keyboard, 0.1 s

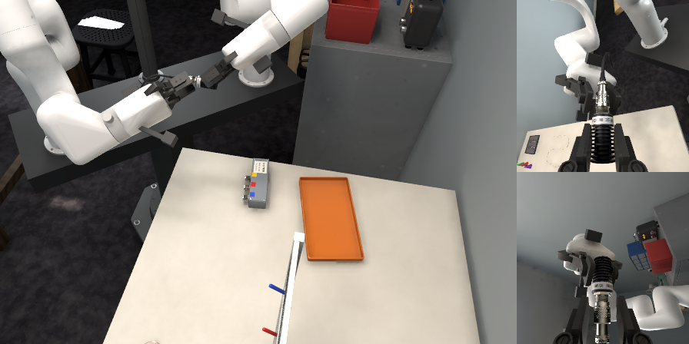R -148 586 726, 83 -30 46, 6 88 47, 30. L -75 565 739, -79 53 -32, 13 65 75, 24. Camera 856, 3 77 64, 100 -4 0

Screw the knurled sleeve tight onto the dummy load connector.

R> r4 k12 j2 L> x24
